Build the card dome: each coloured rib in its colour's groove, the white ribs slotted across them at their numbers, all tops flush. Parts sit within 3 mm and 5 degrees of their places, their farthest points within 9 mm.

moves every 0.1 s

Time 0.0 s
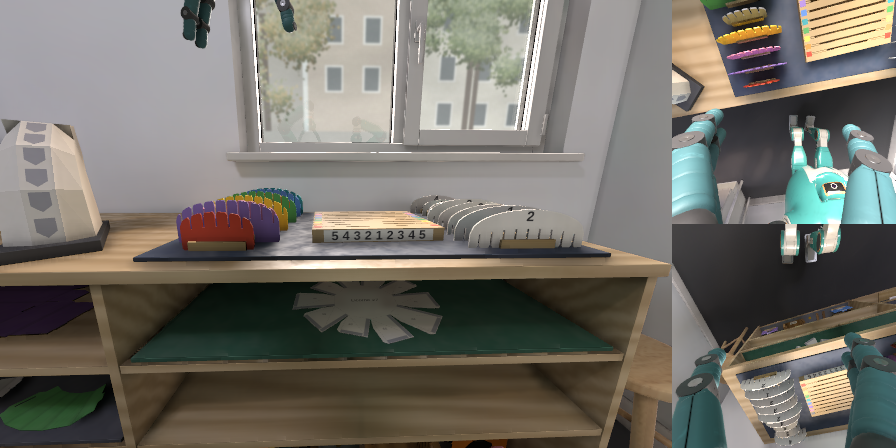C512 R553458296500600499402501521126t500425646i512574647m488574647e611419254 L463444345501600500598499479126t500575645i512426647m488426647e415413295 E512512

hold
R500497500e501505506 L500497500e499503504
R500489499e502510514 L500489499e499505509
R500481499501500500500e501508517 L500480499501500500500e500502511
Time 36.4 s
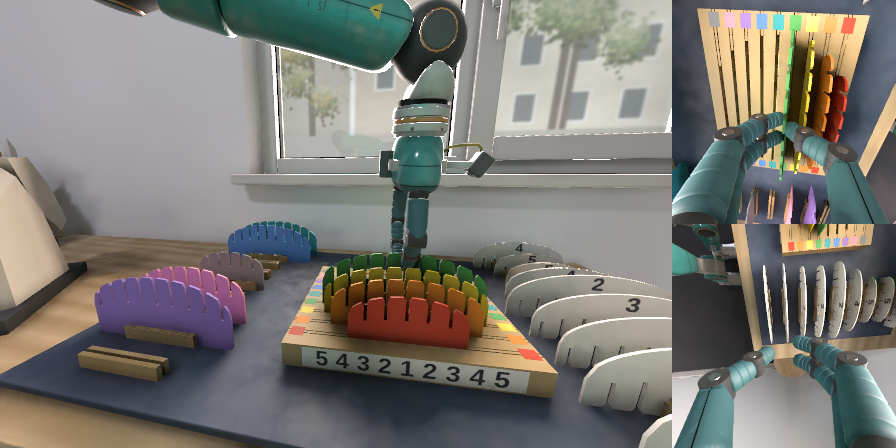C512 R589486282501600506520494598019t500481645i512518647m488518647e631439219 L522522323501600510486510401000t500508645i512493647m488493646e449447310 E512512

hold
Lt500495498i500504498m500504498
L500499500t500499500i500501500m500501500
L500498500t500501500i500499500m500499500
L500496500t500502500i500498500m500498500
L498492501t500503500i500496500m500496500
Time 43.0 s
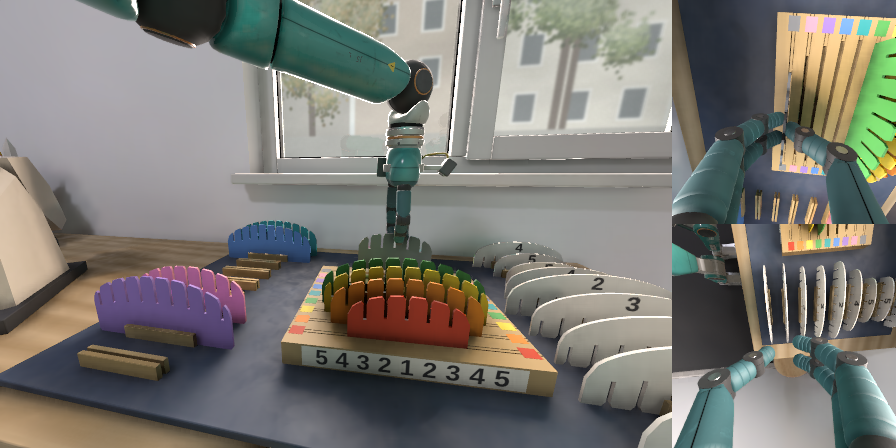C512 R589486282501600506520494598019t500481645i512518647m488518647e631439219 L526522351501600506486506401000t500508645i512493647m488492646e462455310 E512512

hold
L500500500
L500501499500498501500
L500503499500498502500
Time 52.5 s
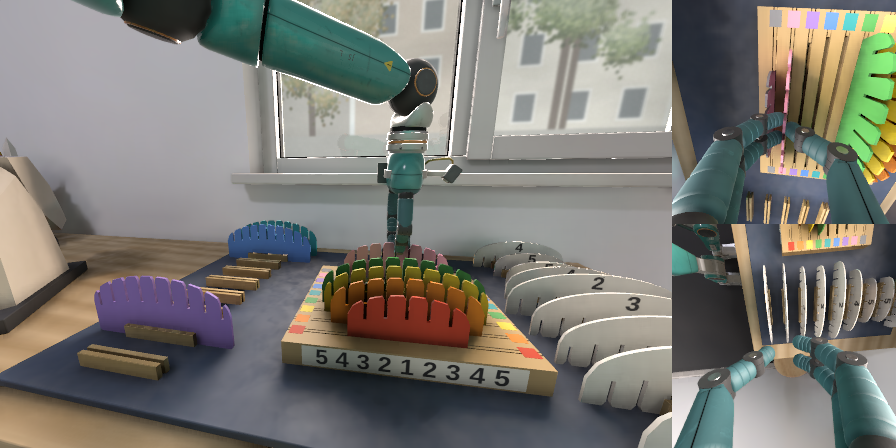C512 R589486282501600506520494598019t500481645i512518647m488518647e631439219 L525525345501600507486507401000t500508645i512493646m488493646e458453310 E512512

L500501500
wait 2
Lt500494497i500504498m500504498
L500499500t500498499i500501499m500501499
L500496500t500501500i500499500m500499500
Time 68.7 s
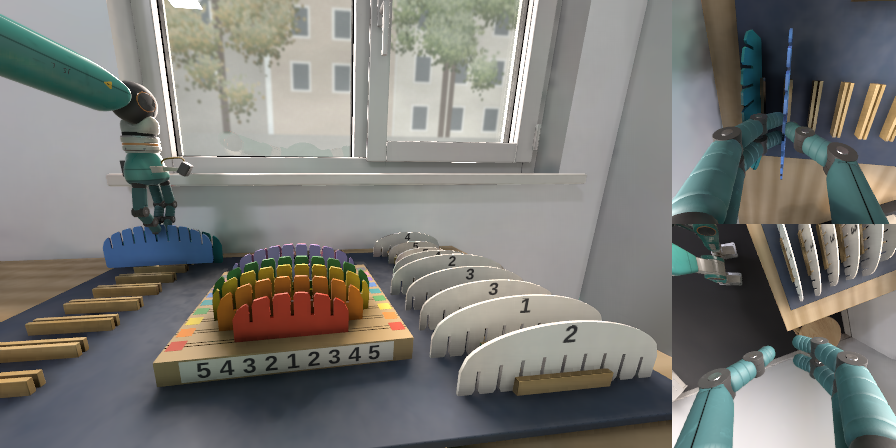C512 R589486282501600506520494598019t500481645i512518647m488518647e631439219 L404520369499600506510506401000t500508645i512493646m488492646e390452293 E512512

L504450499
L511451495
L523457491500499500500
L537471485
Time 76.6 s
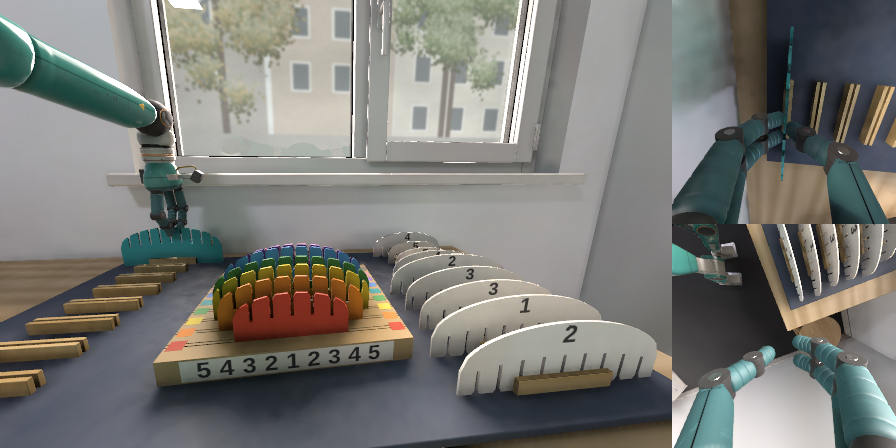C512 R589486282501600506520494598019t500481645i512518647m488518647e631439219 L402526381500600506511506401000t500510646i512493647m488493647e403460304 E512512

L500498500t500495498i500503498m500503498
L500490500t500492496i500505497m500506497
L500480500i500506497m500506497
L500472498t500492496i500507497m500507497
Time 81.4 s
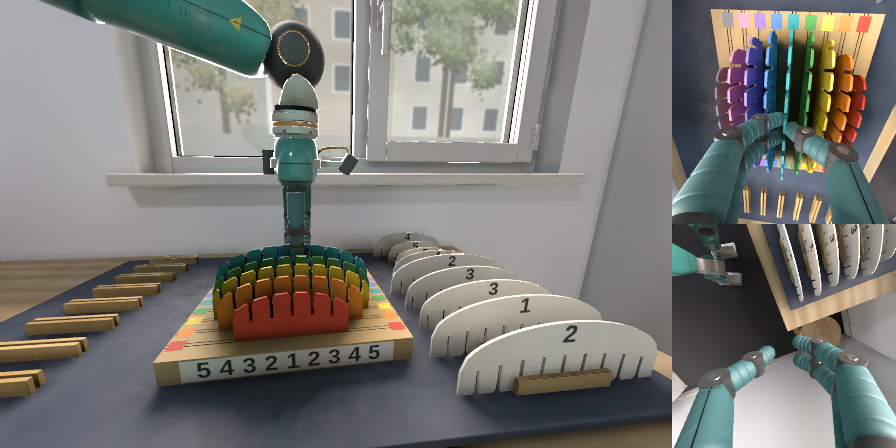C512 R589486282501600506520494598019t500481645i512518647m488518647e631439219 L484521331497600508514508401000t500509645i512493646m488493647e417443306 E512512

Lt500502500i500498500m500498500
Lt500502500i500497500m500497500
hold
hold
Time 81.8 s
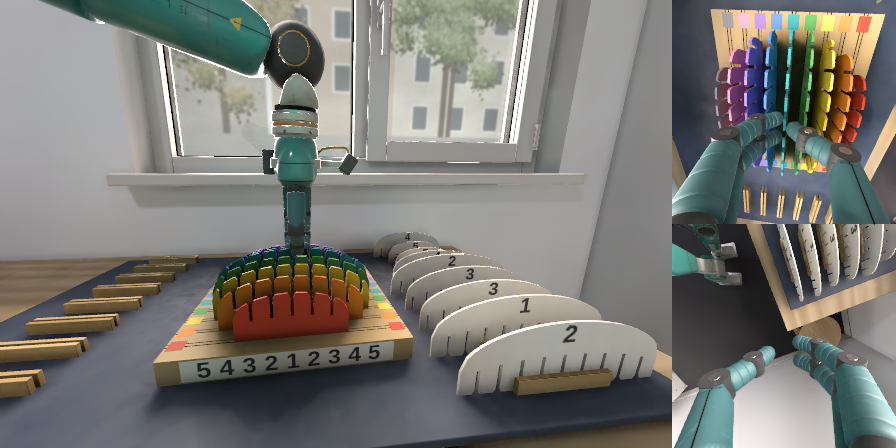C512 R589486282501600506520494598019t500481645i512518647m488518647e631439219 L484521331497600508514508401004t500511645i512491647m488491647e417443306 E512512

L500495500i500498500m500498500
L500485500
L500483500t500501500
hold
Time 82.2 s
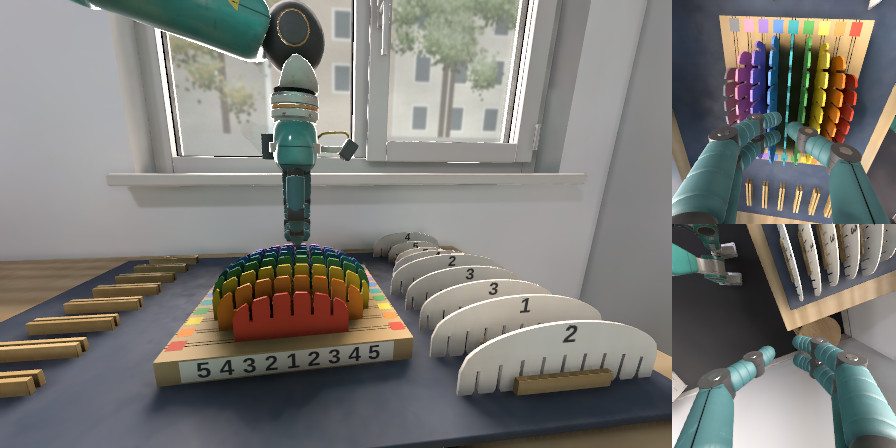C512 R589486282501600506520494598019t500481645i512518647m488518647e631439219 L484516331497600508514508401006t500512645i512489647m488489647e417441305 E512512

hold
hold
hold
R490507504 L498488499t500504500i500496500m500496500
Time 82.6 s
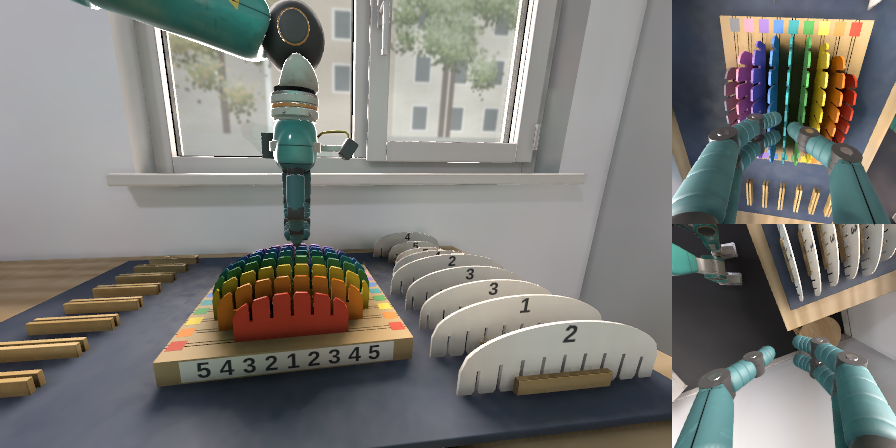C512 R589486283501600506520494598019t500481645i512518647m488518647e631439219 L484516331497600508514508401006t500512645i512489647m488489647e416441305 E512512

R479514510500498500500 L494476497t500507500i500493500m500493500
R469520515500495500500 L481470491500499499500e479484486
R463525518500492500500 L468472484e467483479
R459527519500490500500 L459479480500499500500
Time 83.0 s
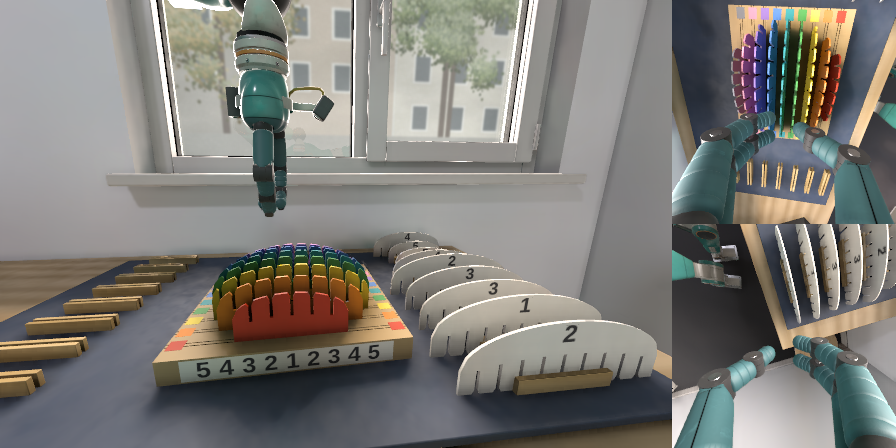C512 R575496289501600506511494599019t500481645i512518647m488518647e629440232 L474503326498600508515509401019t500519645i512482647m488482647e408435299 E512512

R459527519500489500500 L455487478499498500500
R460528519500489500500 L453490477
R463530518500490500500e482510539 L453491477499499500500
R473537513501491501500e484513530 L453491477499498500500
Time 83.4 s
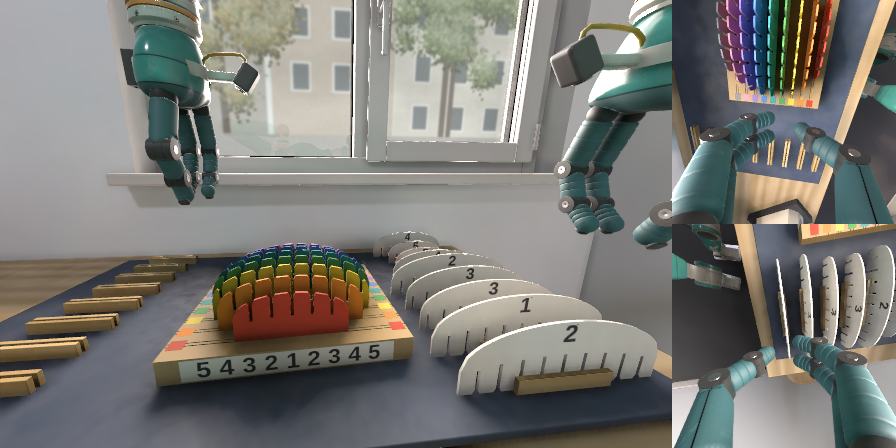C512 R558509297500600506495494600019t500481645i512518647m488518647e621444251 L454499316498600508517508402020t500519645i512482647m488482647e388435286 E512512

R483541508501492501500 L453490477
R493537503 L454490476500499500500
R498528501500498500500 L454490476500498500500
R500515500 L453491477499498500500
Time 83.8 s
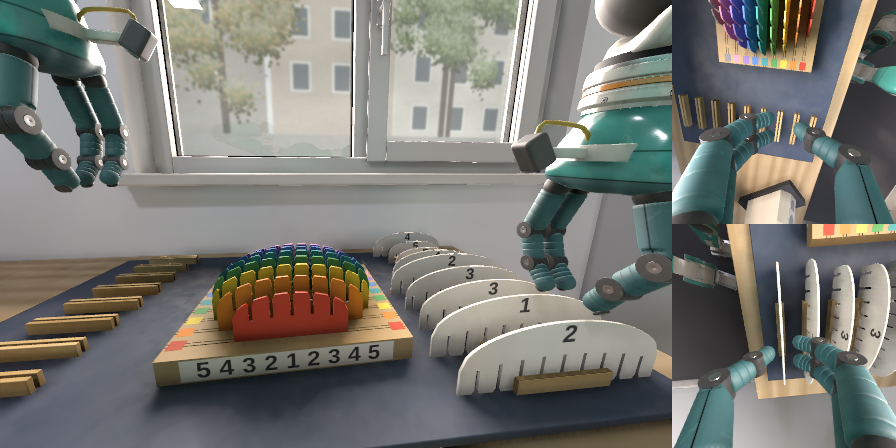C512 R555523298500600506489494599019t500481645i512518647m488518647e618451257 L433495306499600508520508402020t500519645i512482647m488482647e372439266 E512512

L452491478
L453491477499499501500
L453490477499498501500e484522451
L454490478499498500500
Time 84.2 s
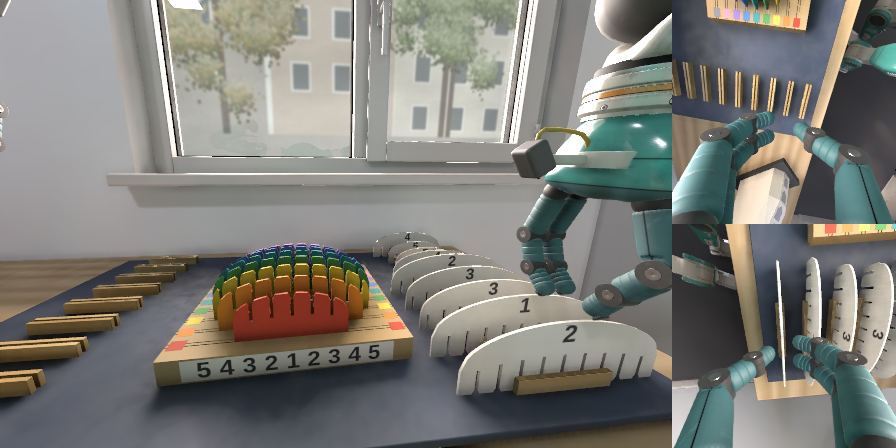C512 R555523299499600506489494599019t500481645i512518647m488518647e619452257 L415491297498600507522507403020t500519645i512482647m488482647e363448243 E512512

L453491478
L453492478499498500500e498512452
L457492479e503500454
L465493483e505494462
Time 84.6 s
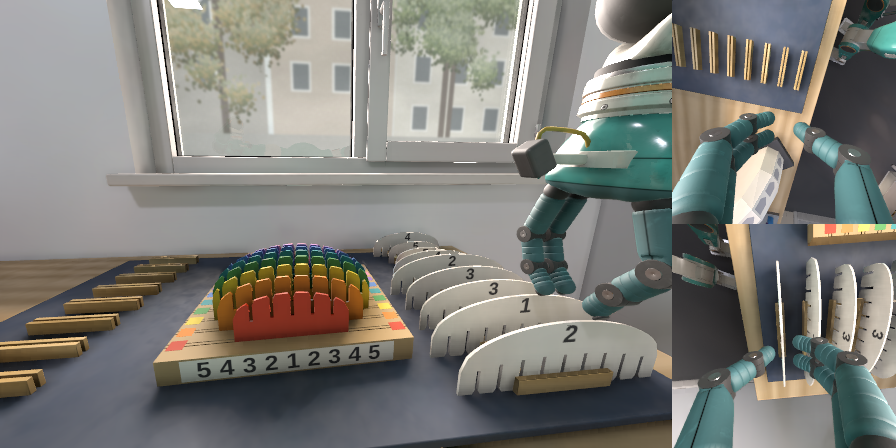C512 R555523298499600506489494599019t500481645i512518647m488518647e619452257 L393487286499600506524506403020t500519645i512482647m488482647e361453222 E512512

L476495489500499501500e505494475
L488497495e503496487
hold
hold
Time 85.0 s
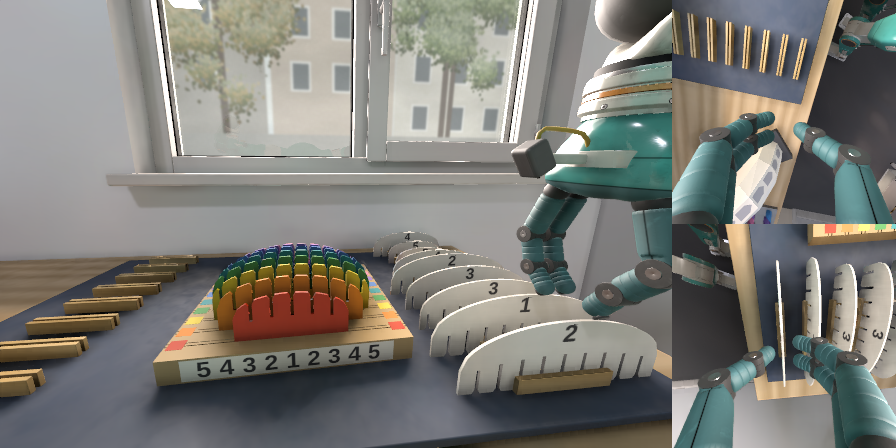C512 R555523299499600506489494599019t500481645i512518647m488518647e619452257 L389486283499600506525506403020t500519645i512482647m488482647e363452215 E512512

hold
R501506501t500504500i500495500m500495500
R501512501500501500500t500505500
R501514501i500494500m500494500
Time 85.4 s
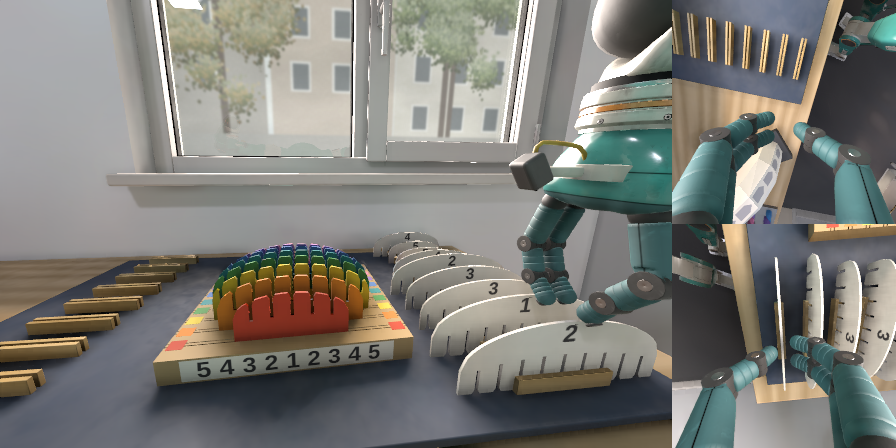C512 R555527299499600506490494599012t500485645i512514647m488514647e619453258 L389486283498600506525506403020t500519645i512482647m488482647e363451215 E512512

R500514500t500505500i500494500m500494500
R500511500t500505500i500494500m500494500
R500508500t500505500i500494500m500494500
Rt500505500i500494500m500494500
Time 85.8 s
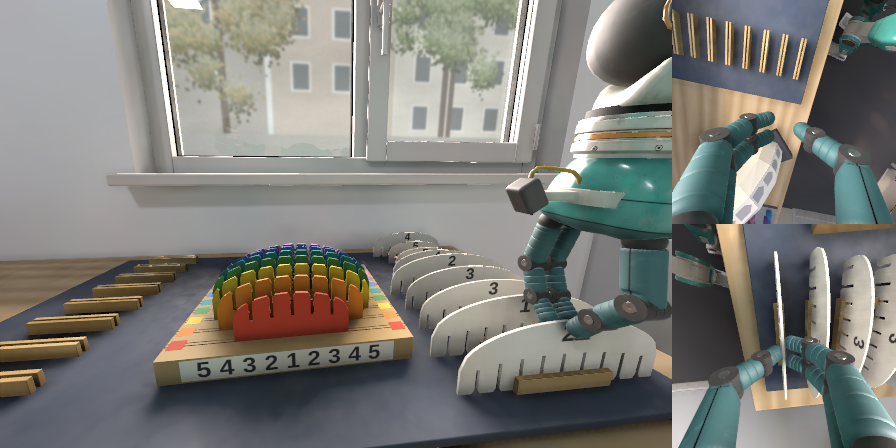C512 R555531299500600506490494599001t500490646i512508647m488508647e619456258 L389486283498600506525506403020t500519645i512482647m488482647e363451215 E512512

Rt500501500i500498500m500498500
Rt500503498i500497498m500497498
Rt500506497i500495497m500495497
R500499500t500509496i500494497m500494497
R500489500
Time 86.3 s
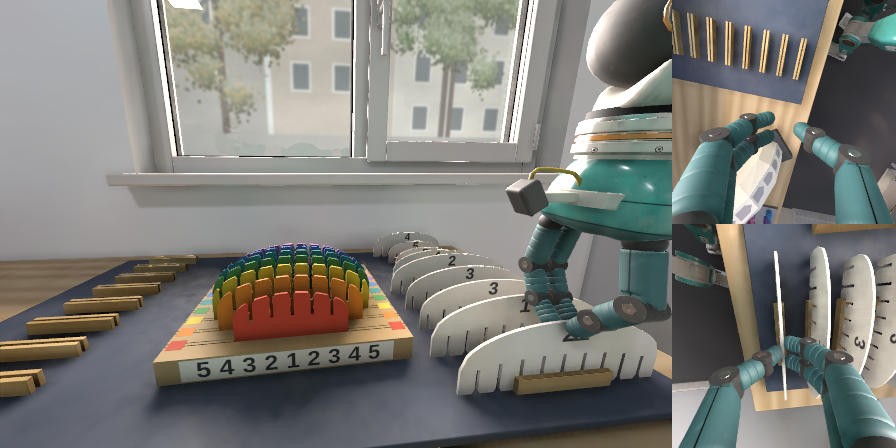C512 R555531299500600506490494599000t500491645i512507647m488507647e619456258 L389486283498600506525506403020t500519645i512482647m488482647e363451215 E512512

R500477500i500494497m500494497
R500463500e498479496
R499453500
R496451502500498500500
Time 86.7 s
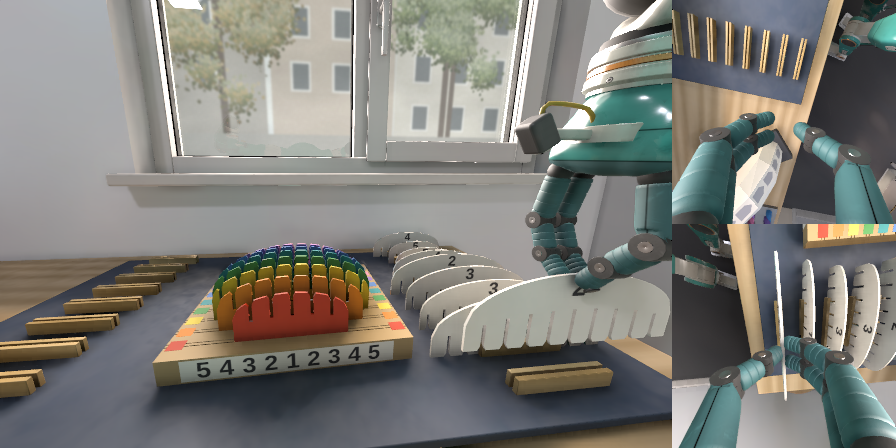C512 R555516299499600506490494599000t500491645i512507646m488507646e619448256 L389486283498600506525506403020t500519645i512482647m488482647e363452215 E512512

R492459503499495500500
R486469506500489499500
R482479509500483499500
R478487511500481500500
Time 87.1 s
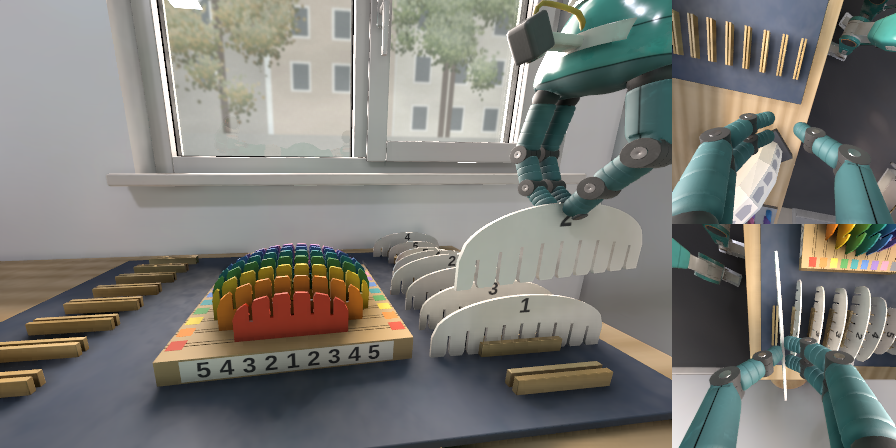C512 R550502301499600506475494597000t500491645i512507646m488507646e614443259 L389486283498600506525506403020t500519645i512482647m488482647e363451215 E512512

R476492512500481500500
R475496512500481500500e480498519
R475499512500481500500e480499518
R475500512501480501500e480502518
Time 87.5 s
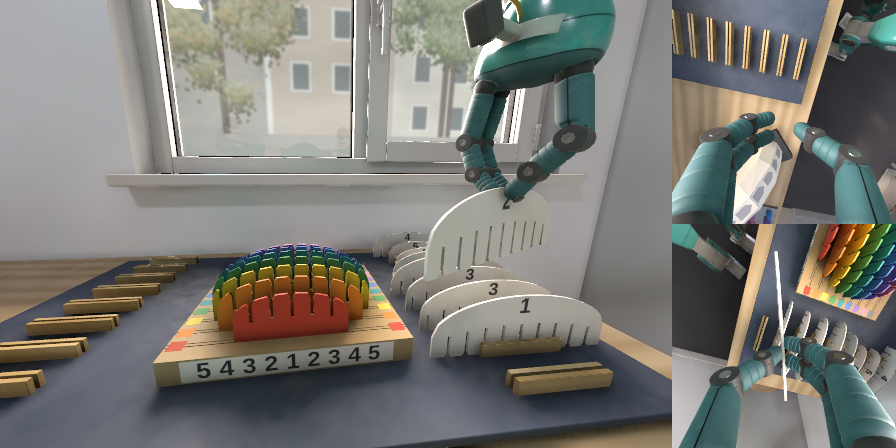C512 R539500307497600505448495585000t500491645i512507646m488507646e606443268 L389486283498600506525506403020t500519645i512482647m488482647e363451215 E512512

R475501513501480501500e480503517
R474500513501481500500
R474501513500481500500
R474500513500481500500 L499500500
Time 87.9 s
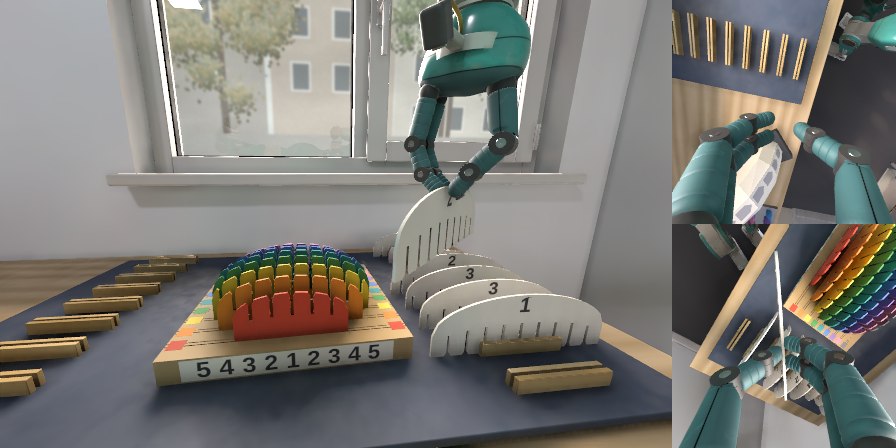C512 R529500312496600504428494569000t500491645i512507646m488507646e596444275 L389486283498600506525506403020t500519645i512482647m488482647e363451215 E512512

R475501512501481500500
R474500512501481500500
R474500513500481501500
R474500513500480501500
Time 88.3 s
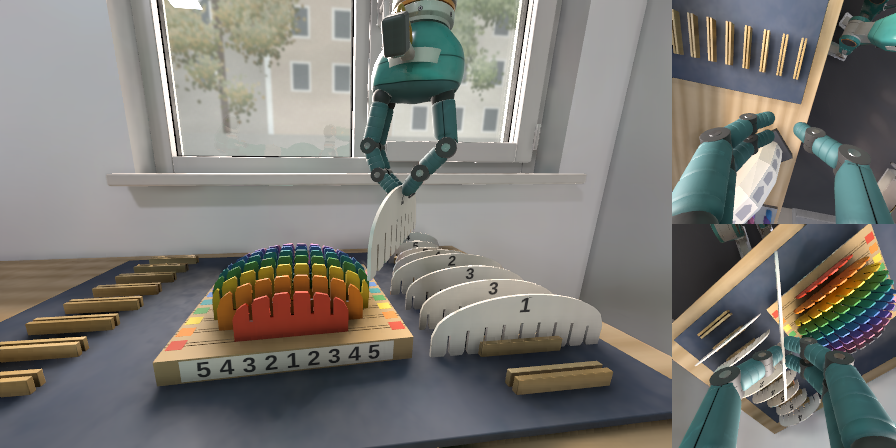C512 R517500318494600503410494543000t500491645i512507646m488507646e586446281 L389486283498600506525506403020t500519645i512482647m488482647e363451215 E512512

R475501513501480500500
R475500513501481500500
R474500512501481500500e472500508
R474500512501481500500e471500507
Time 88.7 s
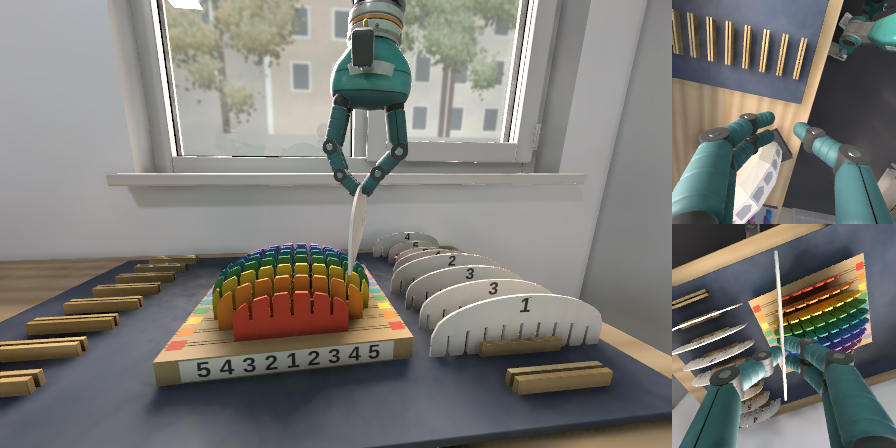C512 R505500323494600501401494514000t500491645i512507646m488507646e574448285 L389486283498600506525506403020t500519645i512482647m488482647e363452215 E512512

R474500513501481500500e470502506
R474501513500483500500e468502505
R473502513500485500500
R476506512500491500500
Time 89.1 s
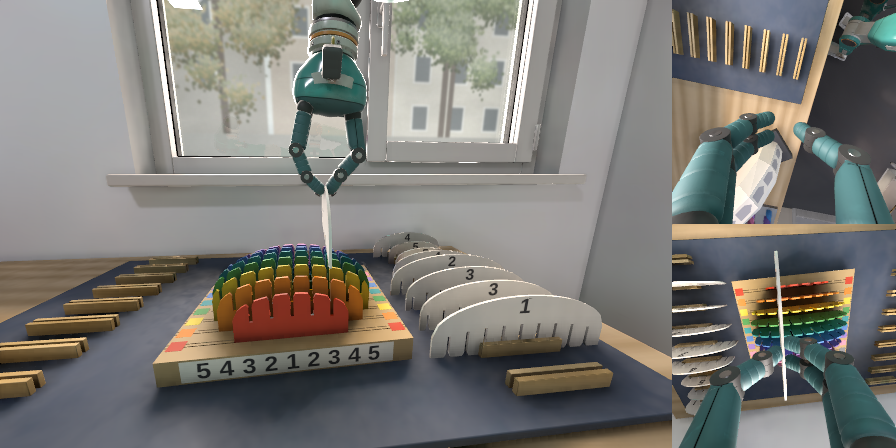C512 R494501329494600499401494489000t500491645i512507646m488507646e559449288 L389486283498600506525506403020t500519645i512482647m488482647e363452215 E512512

R481508510
R489506505
hold
R500500500
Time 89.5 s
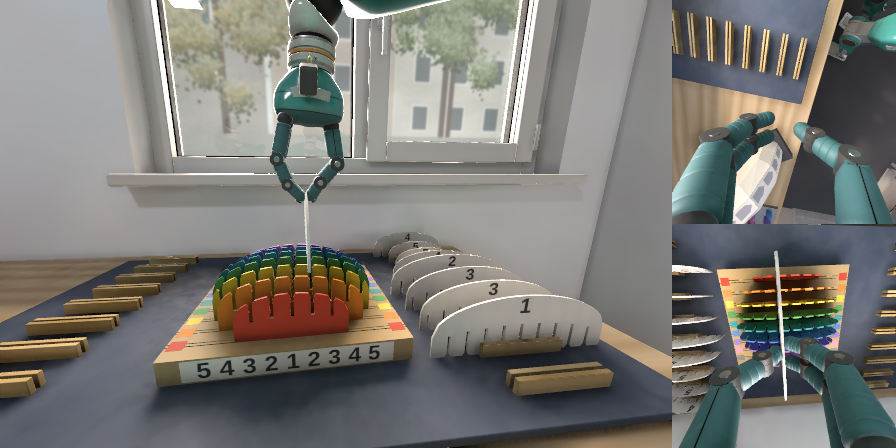C512 R489503331494600499401494486000t500491645i512507646m488507646e553451288 L389486283498600506525506403020t500519645i512482647m488482647e363452215 E512512

hold
hold
R502501499
R503502499
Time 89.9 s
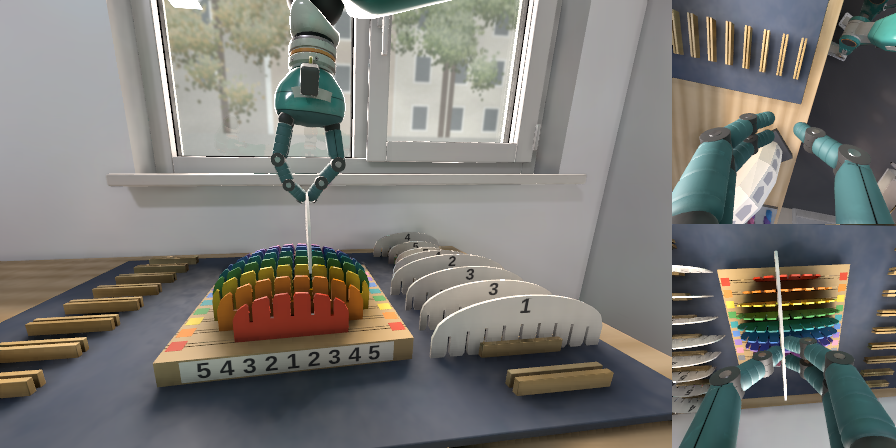C512 R489503331494600499401494486000t500491645i512507646m488507646e553451288 L389486283498600506525506403020t500519645i512482647m488482647e363452215 E512512

R502506499
R500510500
R500512500
R500512500
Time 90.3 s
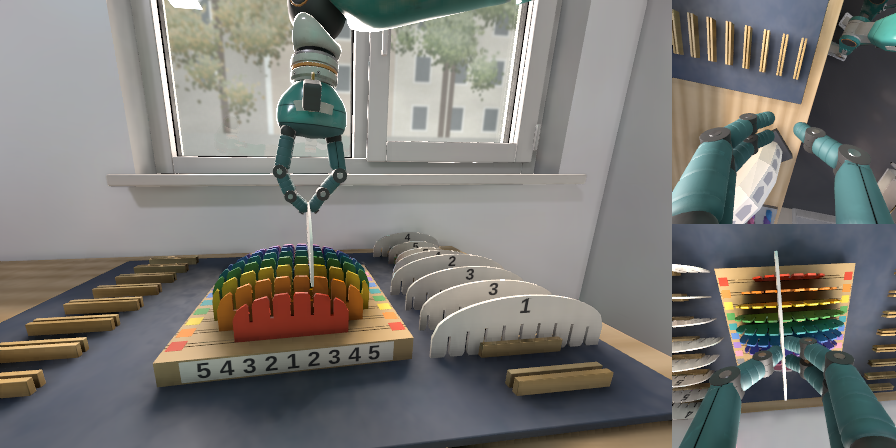C512 R490508331494600499401494486000t500491645i512507646m488507646e554453288 L389486283498600506525506403020t500519645i512482647m488482647e363452215 E512512

R500512500
R500511500
R500511500
R500511500
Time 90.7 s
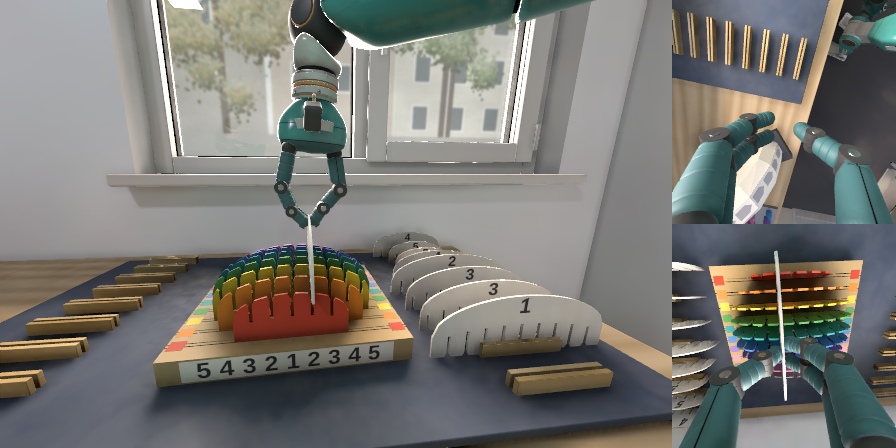C512 R490512331494600499401494486000t500491645i512507646m488507646e555456289 L389486283498600506525506403020t500519645i512482647m488482647e363452215 E512512

R499507500
hold
hold
hold
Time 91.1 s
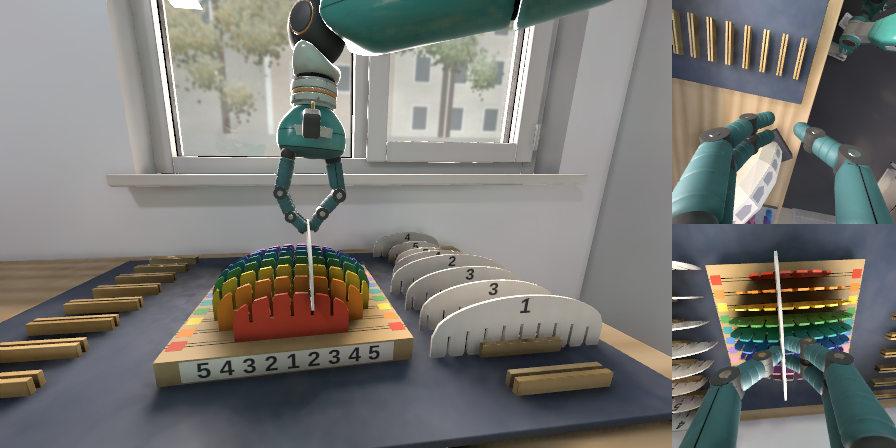C512 R489514331494600499401494486000t500491645i512507646m488507646e555457289 L389486283498600506525506403020t500519645i512482647m488482647e363452215 E512512

R501500500
R501501501499501501500
R501503501
R500505501499500500500
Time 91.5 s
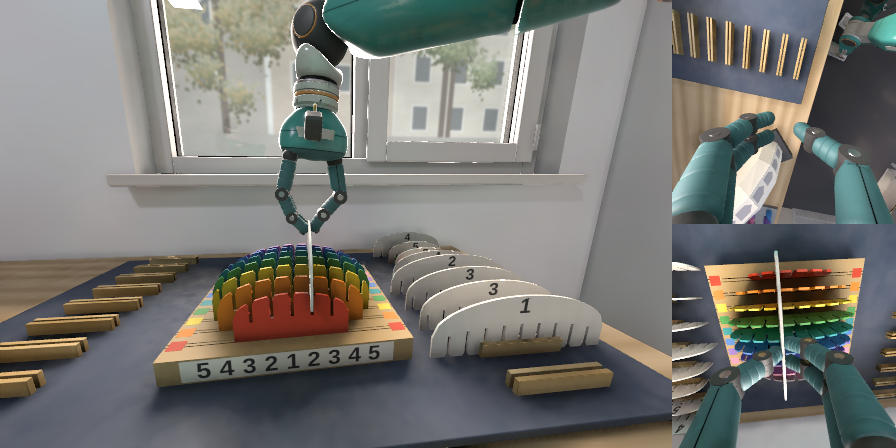C512 R490514331493600498401493487000t500491645i512507646m488507646e555457289 L389486283498600506525506403020t500519645i512482647m488482647e363452215 E512512

R500505500
R500505500
R500505500
R500505500
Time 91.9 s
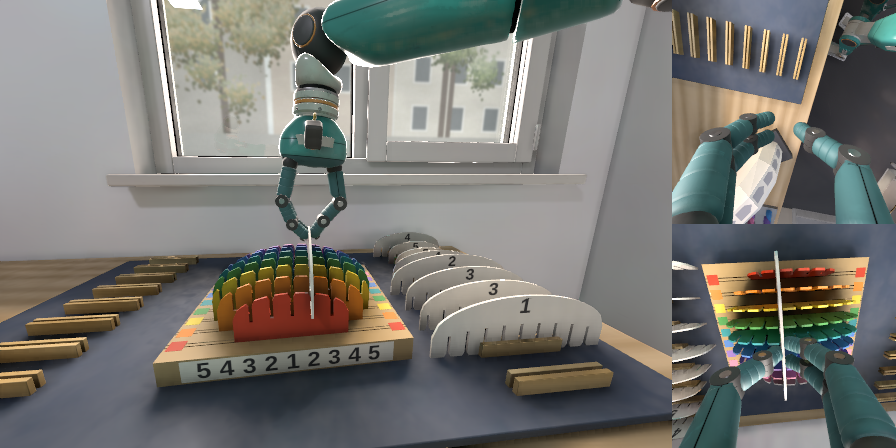C512 R490517331493600498401493487000t500491645i512507646m488507646e555459289 L389486283498600506525506403020t500519645i512482647m488482647e363452215 E512512

R500505500
R500505500
R500506500
R500506500
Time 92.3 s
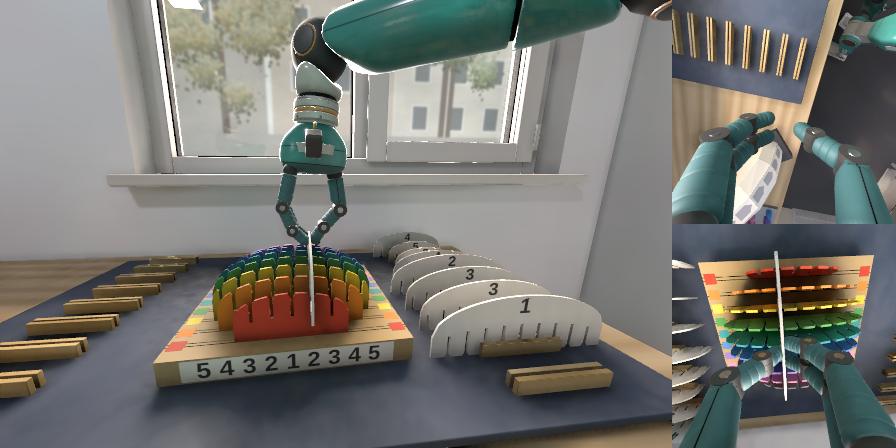C512 R490519331493600498401493487000t500491645i512507646m488507646e555460289 L389486283498600506525506403020t500519645i512482647m488482647e363452215 E512512

R500505500e500498500
R500505500e500499500
R500503500
Rt500509496i500494498m500494498
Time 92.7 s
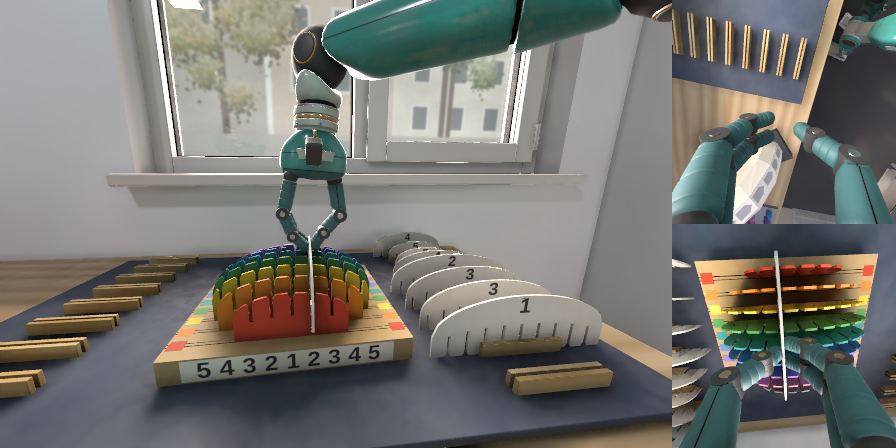C512 R490521331493600498401493487000t500491645i512507646m488507646e555460289 L389486283498600506525506403020t500519645i512482647m488482647e363452215 E512512

hold
hold
Rt500504498i500497499m500497499
Rt500499500i500499500m500499500
Rt500498500i500501500m500501500
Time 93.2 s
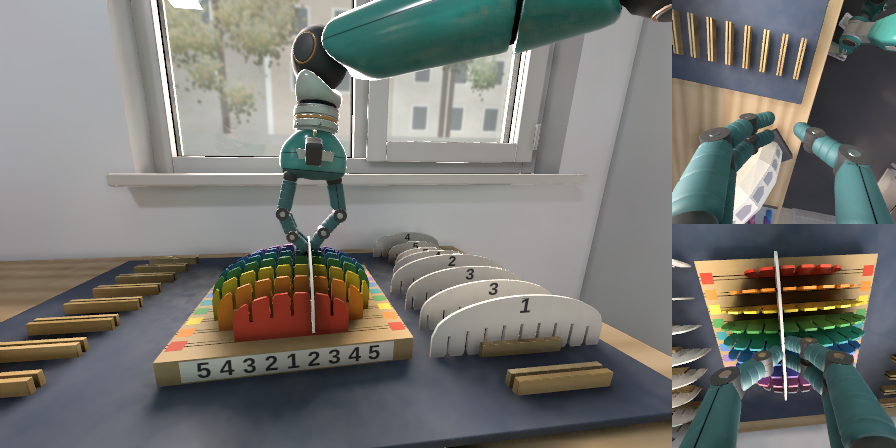C512 R490521331493600498401493487000t500491645i512507647m488507647e555460289 L389486283498600506525506403020t500519645i512482647m488482647e363452215 E512512

Rt500497500i500503500m500503500
hold
hold
Ri500502500m500502500
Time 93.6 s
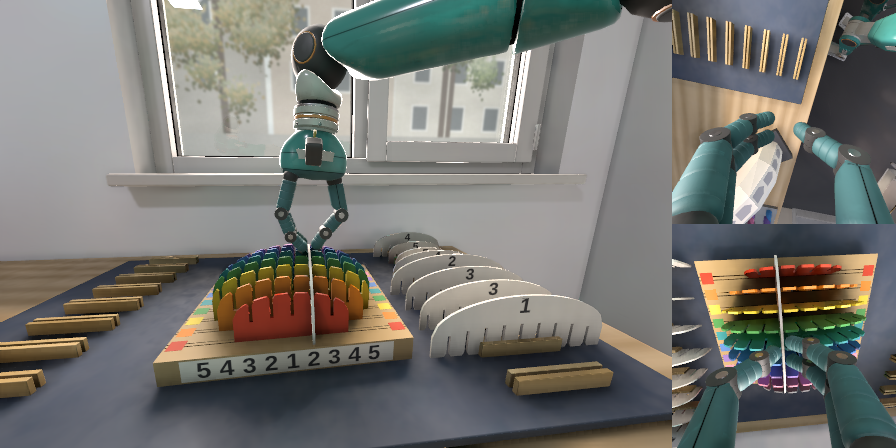C512 R490521331493600498401493487005t500488645i512510647m488510647e555460289 L389486283498600506525506403020t500519645i512482647m488482647e363452215 E512512

hold
R500495500
R500487500
R500485500
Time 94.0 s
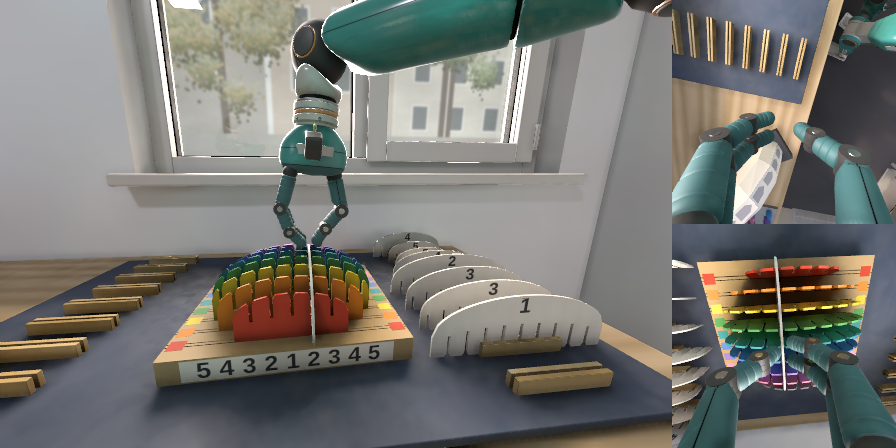C512 R490518331493600498401493487006t500488645i512511647m488511647e555459289 L389486283498600506525506403020t500519645i512482647m488482647e363452215 E512512

R500491500
hold
hold
R510497497500501500500t500496501i500504500m500504500
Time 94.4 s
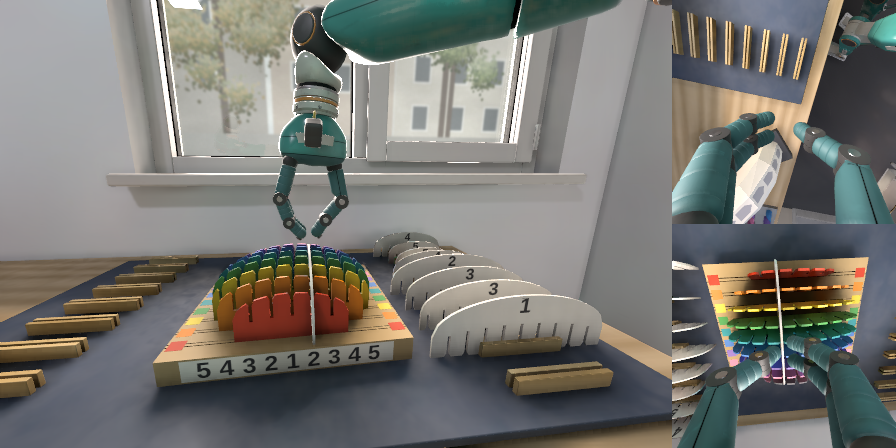C512 R490516331493600498401493487006t500488645i512511647m488511647e555458289 L389486283498600506525506403020t500519645i512482647m488482647e363452215 E512512

R520494493500504500500t500493501i500507500m500507500
R525495492500510500500t500494500
R525498492500516500500
R525500492500519500500e528496496
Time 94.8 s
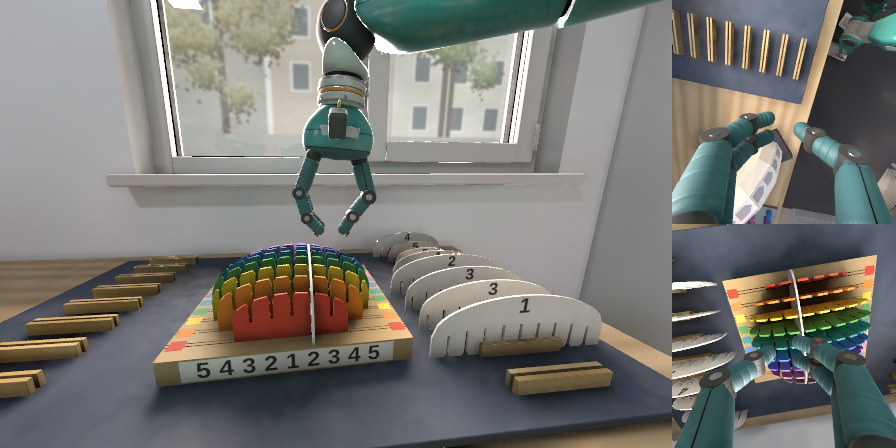C512 R498514329493600499400493497018t500482646i512517647m488517647e566456288 L389486283498600506525506403020t500519645i512482647m488482647e363452215 E512512

R526501492499520500500t500499500e529495494
R526501492499520499500e527496493
R526500492499519499500e525497493
R525500492500519500500e525496492
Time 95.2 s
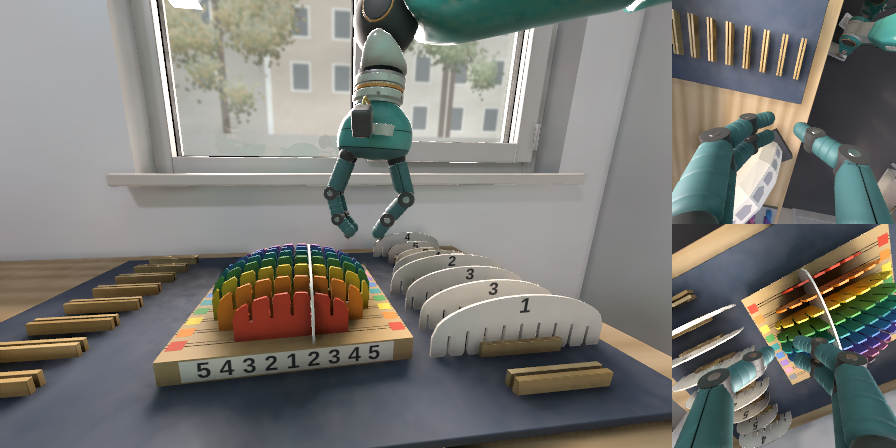C512 R509514325494600501404493526020t500481645i512518647m488518647e578455285 L389486283498600506525506403020t500519645i512482647m488482647e363452215 E512512

R525501492500519500500
R525500492499519499500
R526501492499520499500
R526501492500520500500
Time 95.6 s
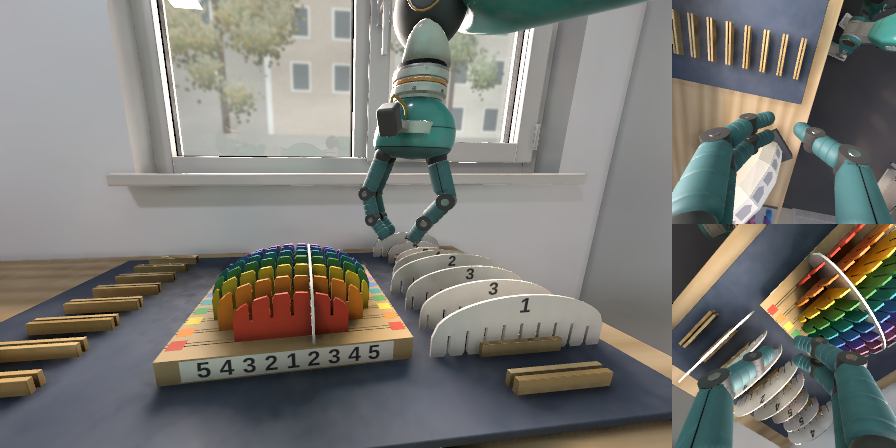C512 R521514321495600503418494556020t500481645i512518647m488518647e589453281 L389486283498600506525506403020t500519645i512482647m488482647e363452215 E512512

R525501492500519500500
R525500492499519500500
R525500492499519499500
R525500492500519499500e520494486
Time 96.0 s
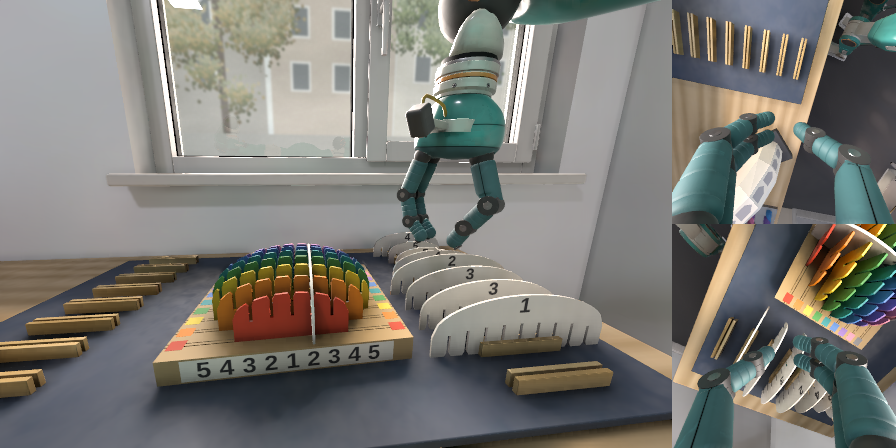C512 R532515318496600504437494577020t500481645i512518647m488518647e598453276 L389486283498600506525506403020t500519645i512482647m488482647e363452215 E512512

R526501492500519500500e520494485
R525500492500519500500
R525501492499519500500
R526501492499520499500
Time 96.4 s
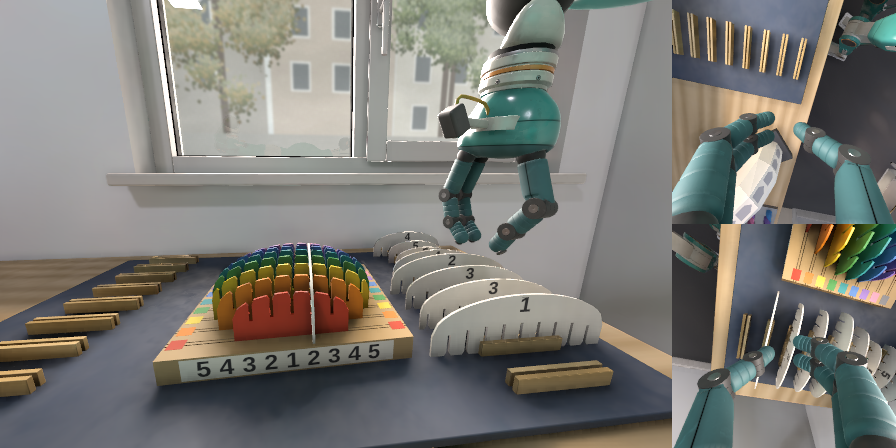C512 R542515315498600505458494591020t500481645i512518647m488518647e607451269 L389486283498600506525506403020t500519645i512482647m488482647e363451215 E512512

R524503492500519499500
R521510493500517500500
R517518495500514500500
R511523498500509500500
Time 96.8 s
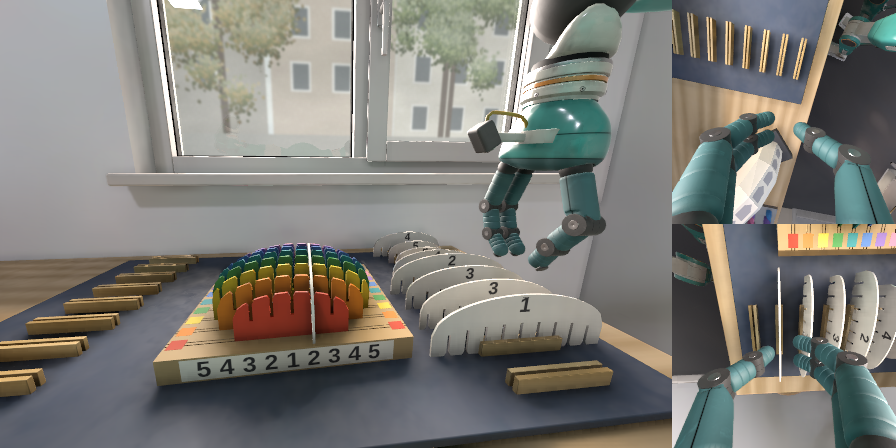C512 R553519311500600506487494599020t500481645i512518647m488518647e613452264 L389486283498600506525506403020t500519645i512482647m488482647e363452215 E512512

R504523499
R501515500
R500505500
hold
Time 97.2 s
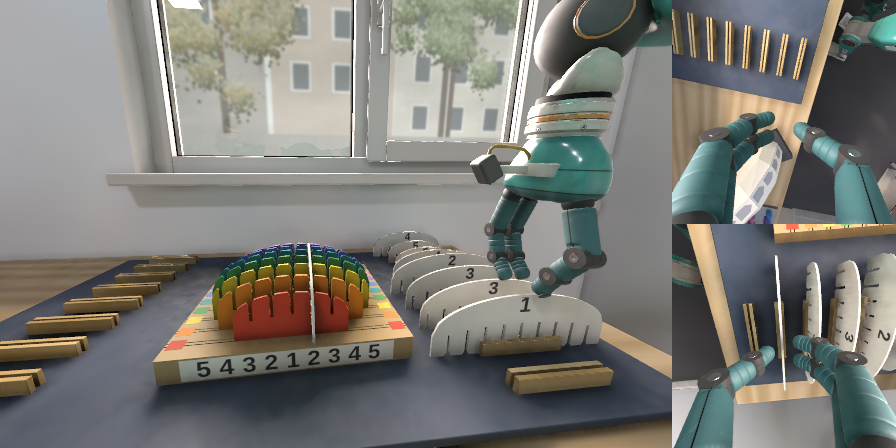C512 R554525311500600506490494599020t500481645i512518647m488518647e614455264 L389486283498600506525506403020t500519645i512482647m488482647e363452215 E512512

hold
R500506500t500505500i500494500m500494500
R500511500e498502502
R500512500t500505500i500494500m500494500
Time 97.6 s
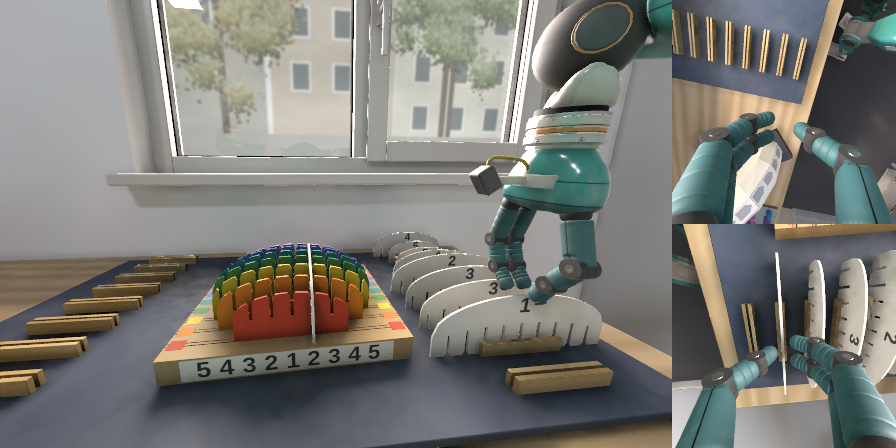C512 R554528311500600506489495599012t500485646i512514647m488514647e613456264 L389486283498600506525506403020t500519645i512482647m488482647e363452215 E512512

R500509500t500505500i500494499m500494499
R500507499t500505500i500494499m500494499
R500503500500500499500t500505500i500494500m500494500
Rt500505500i500495500m500495500
